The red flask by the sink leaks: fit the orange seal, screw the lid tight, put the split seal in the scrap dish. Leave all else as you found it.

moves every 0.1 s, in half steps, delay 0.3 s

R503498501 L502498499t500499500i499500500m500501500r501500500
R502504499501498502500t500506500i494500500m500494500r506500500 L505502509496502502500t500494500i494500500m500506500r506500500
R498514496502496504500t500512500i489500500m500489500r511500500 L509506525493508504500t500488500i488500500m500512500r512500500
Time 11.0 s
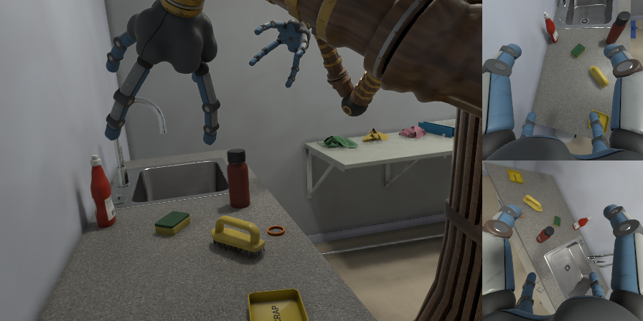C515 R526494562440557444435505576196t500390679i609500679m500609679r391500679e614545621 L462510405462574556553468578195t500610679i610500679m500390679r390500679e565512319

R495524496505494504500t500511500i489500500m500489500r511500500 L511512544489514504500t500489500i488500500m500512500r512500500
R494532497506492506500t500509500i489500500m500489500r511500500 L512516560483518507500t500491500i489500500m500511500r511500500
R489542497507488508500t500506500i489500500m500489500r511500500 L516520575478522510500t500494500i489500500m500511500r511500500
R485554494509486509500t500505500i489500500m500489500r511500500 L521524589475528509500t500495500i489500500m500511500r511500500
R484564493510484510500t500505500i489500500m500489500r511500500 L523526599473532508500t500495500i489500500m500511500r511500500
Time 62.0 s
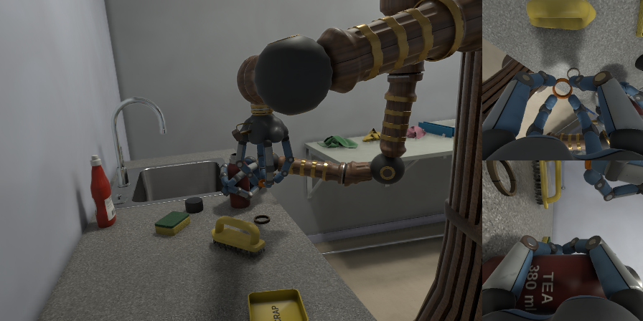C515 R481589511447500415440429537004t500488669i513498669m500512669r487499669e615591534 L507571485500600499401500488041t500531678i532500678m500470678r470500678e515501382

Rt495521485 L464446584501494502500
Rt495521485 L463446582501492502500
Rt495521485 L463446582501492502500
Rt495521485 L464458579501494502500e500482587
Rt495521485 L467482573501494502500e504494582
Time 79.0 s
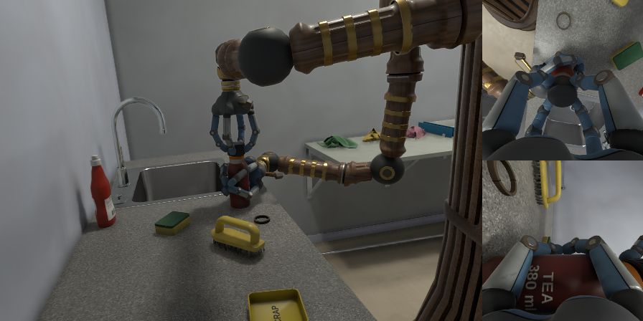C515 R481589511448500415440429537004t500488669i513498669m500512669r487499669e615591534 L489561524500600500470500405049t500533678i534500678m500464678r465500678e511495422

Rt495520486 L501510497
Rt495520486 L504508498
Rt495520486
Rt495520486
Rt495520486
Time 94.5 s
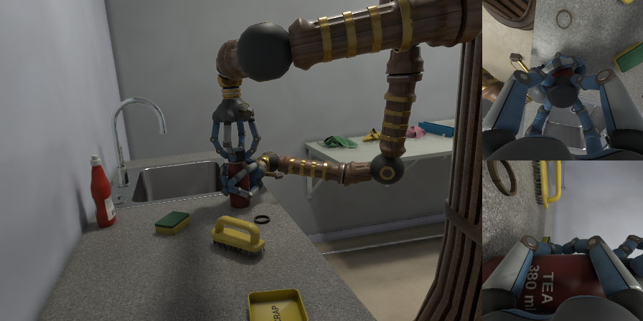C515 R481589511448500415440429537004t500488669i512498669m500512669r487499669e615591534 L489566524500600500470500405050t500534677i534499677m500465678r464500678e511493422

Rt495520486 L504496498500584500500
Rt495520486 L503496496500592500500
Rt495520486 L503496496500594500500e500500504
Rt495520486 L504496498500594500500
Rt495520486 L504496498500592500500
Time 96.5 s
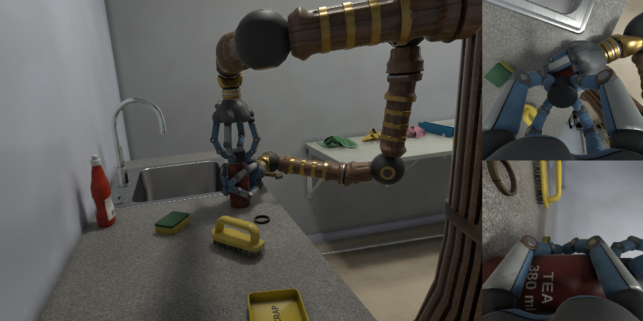C515 R481589511447500415440429537004t500488669i512498669m500512669r487499669e616591533 L489567524500600500553500585050t500534677i535500677m500464678r465500678e510487422

Rt495520486 L503496496501592502500
Rt495520486 L503496496500586500500e501504497
Rt495520486 L503496496500572500500
Rt495520486 L502496499500556500500
Rt495520486 L502496499500544500500m499542473
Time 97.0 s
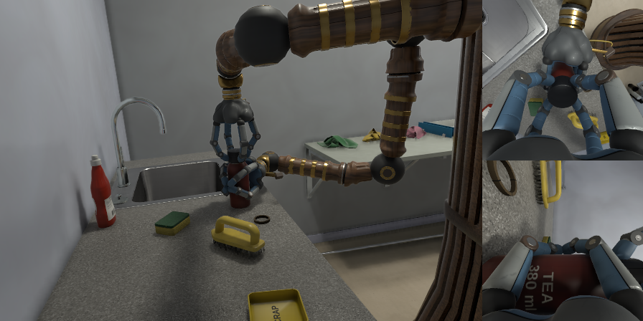C515 R481589511447501415440429537004t500488669i512498669m500512669r487499669e616592533 L489567524500600500597500523050t500534677i535500677m500464678r465500678e510486422

Rt495520486 L503494496500538500500
Rt495520486 L503494496500536500500
Rt495520486 L503496496500536500500
Rt495520486 L504496498500536500500
Rt495520486 L504496498500536500500
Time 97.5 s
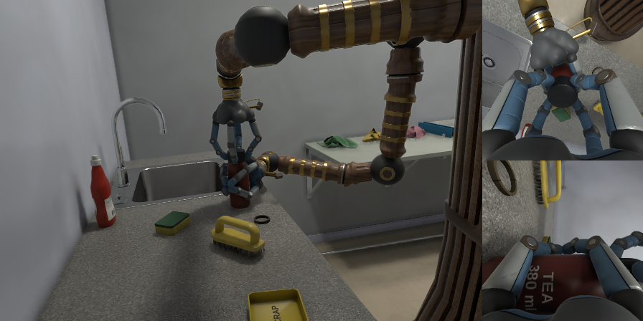C515 R481589511447501415440429537004t500488669i512498669m500512669r487499669e616592534 L489567524500600500598500479050t500534677i535499677m500464678r465500678e510486422

Rt495520486 L504496498500536500500
Rt495520486 L503496496500536500500
Rt495520486 L501496497500536500500
Rt495520486 L501496497500536500500
Rt495520486 L504496498500538500500
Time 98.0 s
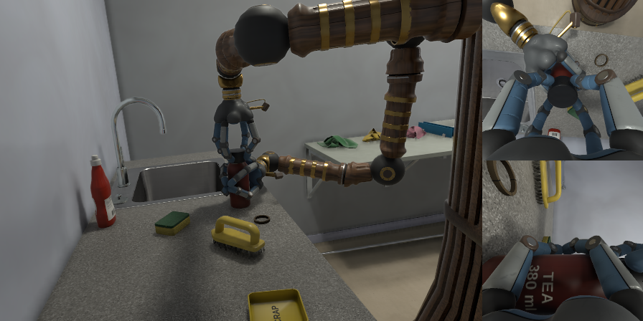C515 R481589511447500415440429537004t500488669i512498669m500512669r487499669e616592533 L489567524500600500585500447050t500534677i534499677m499464678r464501678e510485422

Rt495520486 L503496496500538500500i464505479m503542474r542495474
Rt495520486 L503496496500538500500i466508480m507542474r543492473
Rt495520486r520485488 L501496497500534500500i468511481m511542474r544490473
Rt495520486 L500496496500526500500t499472484i470514481m515542473r545487472
Rt495520486 L500496496501520502500t499472485i471516482m518542474r546485472
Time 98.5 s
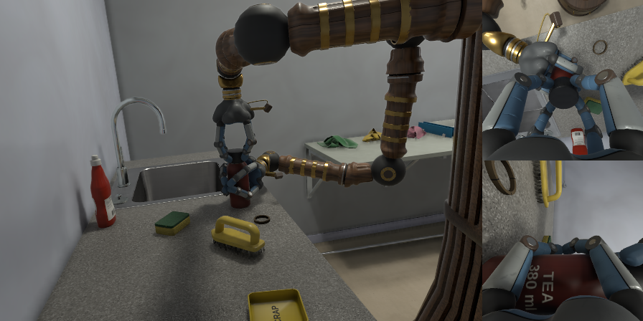C515 R480589511445502416440430538004t500488669i512498669m500512669r487498669e616592531 L489567524500600500564500423049t500533677i530493676m490465677r462507678e510485423

R504498498500498500500t495520486 L502498499500496500500t499473485i471518482m519542474r546483472
Rt495520486 Lt499473485i471519482m520542474r546482472
Rt495520486r521484487 Lt499472484m519542473r546483471
Rt495520486 Lt499472484i469517481r547484470
Rt495520486 Lt498472484i469518481m518542473r547483469
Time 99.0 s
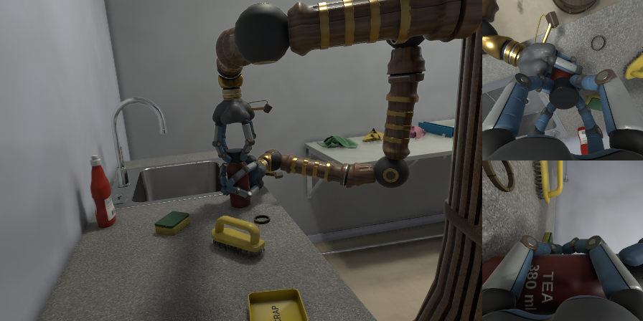C515 R480589512442503419441430540004t500488669i512498669m500512669r487498669e616592526 L489567524500600499563499422049t500534677i530495676m491465677r462505678e510485423

Rt495520486 Lt499483492i479508489m508530485r533492483
Rt495520485 Lt500497499i496502499m502505499r506498499
Rt495520486 Lt500501500i501500500m500499500r499500500
Rt495520486 Lt500501500r499499500
Rt495520486 L503500496t500501500i502501500m502498500r499498500
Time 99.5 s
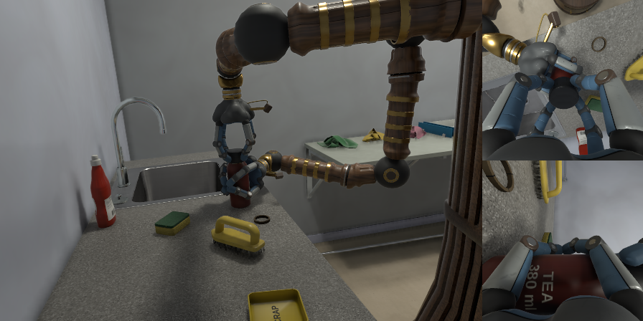C515 R480589512442502419441430540004t500488669i512498669m500512669r487498670e616592526 L489567524500600499562499422050t500535677i531494676m491465677r461507678e510485423

Rt495520486 Lt500502500i502501500m502498500r499498500
Rt495520486 Lt500507500i510503501m505493500r494496500
Rt495520486r521484486 Lt500509501i512505502m505491501r493495500
R503498496500500500500t495520486i482509489 Lt500507501i510505502m507493501r495495500
Rt495520486 Lm506497501r499497500
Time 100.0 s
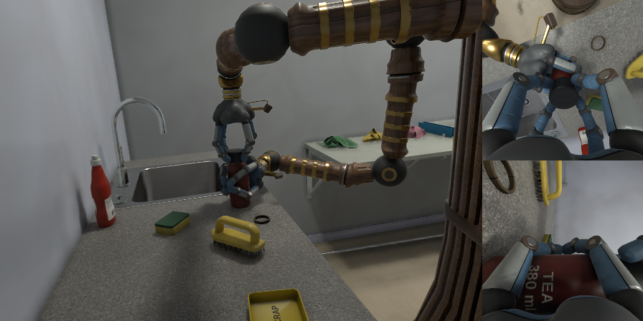C515 R480589511445502417440430538004t500488669i512498669m500512669r487498670e616592530 L489567524500600499560499420062t500540678i537495677m493459678r457504679e510485423

Rt495520486
R502498499t495520486
Rt495520486 Li501501500
Rt495520486
Rt495520486
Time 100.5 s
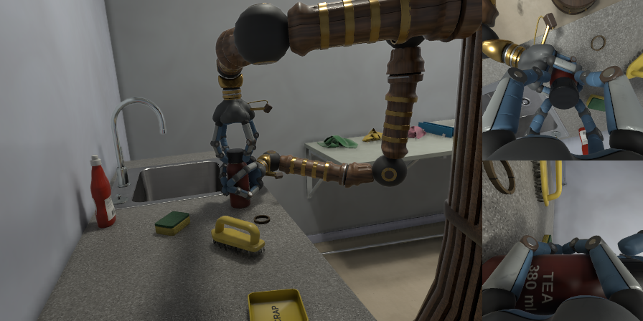C515 R480589511445502417440430538004t500488669i512498669m500512669r487498669e616592531 L489567524500600500560499420071t500545679i544499678m500454679r454501679e510485423

R503498496500498500500t495520486i482509490 L504494498t500503500i504500500m500497500r497499500
R504500495499494503500t495520486 L504482498
R507500496497494504500t495520486 L501464497t500503500
Rt495520486 L501444497
Rt497512492i489504494m507490495r513495493 L503426496
